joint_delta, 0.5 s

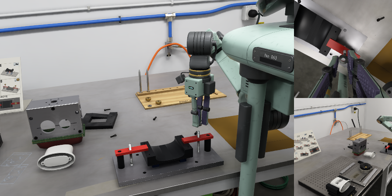R joints 3 116 -46 136 -41 97 117, 255 225 141, 0 1 -100, 50 -86 -1, 19. Torso joints 616. Base. Camera -461 563 516, 91 -22 -35, -25 -97 -6

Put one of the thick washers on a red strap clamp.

R502504500510508492513490 B500500500
